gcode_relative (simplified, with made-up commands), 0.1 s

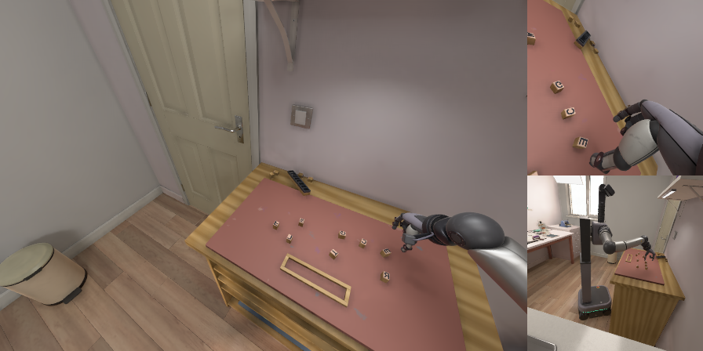R 423 -388 970, 0 0 -100, 98 -17 0, 39, tips 13 4 104, 13 74 105, 5 36 62, -8 34 55. Base. Head 0 40. Camera 135 -3 1442, 77 0 -64, 0 -100 0

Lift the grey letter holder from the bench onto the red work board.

G91 G1 X-0.6 Y-0.7 Z0.0 A0.0 B0.0 C0.0 S38.5
M100 (base) 1.3 2.5 0.0
